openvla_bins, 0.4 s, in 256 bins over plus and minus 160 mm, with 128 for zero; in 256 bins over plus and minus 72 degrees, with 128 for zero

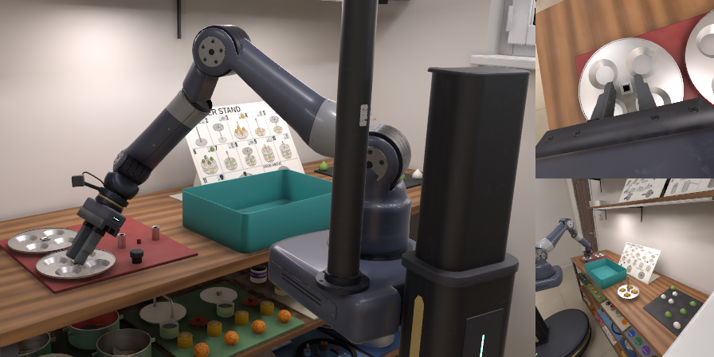R -405 164 1327, -49 85 -19, -65 -21 73, 31. Base. Camera 543, 3 -97 -26

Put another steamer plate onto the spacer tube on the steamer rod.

128 128 128 128 128 128 4 128 128 128
